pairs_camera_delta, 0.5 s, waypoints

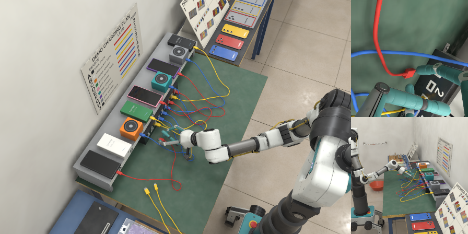R -54 107 1572, -68 7 73, -55 -70 -45, 49, tips 0 53 154, 17 9 199, -17 10 199. Base. Camera 1385, -1 -55 -83

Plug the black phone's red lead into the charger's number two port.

position x=+2 y=+7 z=+11 rotation rx=+4.2 ry=-5.7 rz=-2.7 grip=-1 index index_x=+0 index_y=+0 index_z=-1 middle middle_x=+0 middle_y=+1 middle_z=+0 | base forward=+0 left=+0 turn_left=+0.0
